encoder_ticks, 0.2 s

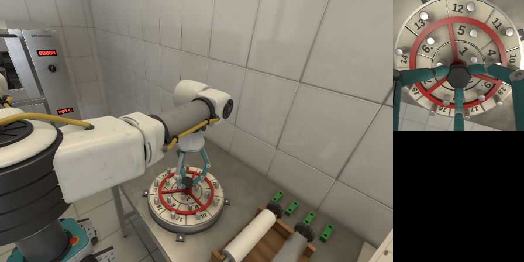R joints 79 98 -80 101 -89 86 -67, 361 -546 83, 0 0 -100, -36 -93 0, 31, tips 0 -22 199, 20 10 199, -18 12 199. Torso joints 370. Base. Camera 6 -819 543, 70 50 -51, 61 -79 7
2944,3166,1133,3192,1034,3032,1291,31,0,-22,199,20,10,199,-18,12,199,370,0,0,2048

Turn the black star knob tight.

2955,3167,1124,3193,1032,3032,1706,16,0,-10,195,2,4,193,-1,0,193,370,0,0,2048
